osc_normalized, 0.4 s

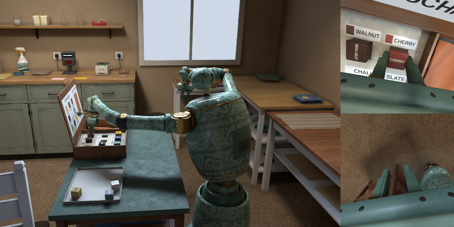R 584 -282 169, 9 -14 -99, -87 -50 -1, 30. L 690 473 71, 10 14 -99, 78 -63 -1, 35. Base. Camera -907 1364 834, 67 -67 -33, -70 -71 1

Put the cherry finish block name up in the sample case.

[0.000, 0.000, 0.000, 0.000, 0.000, 0.000, 0.46, 0.002, 0.000, 0.000, 0.000, 0.000, 0.000, 0.53, 0.000, 0.000, 0.000]
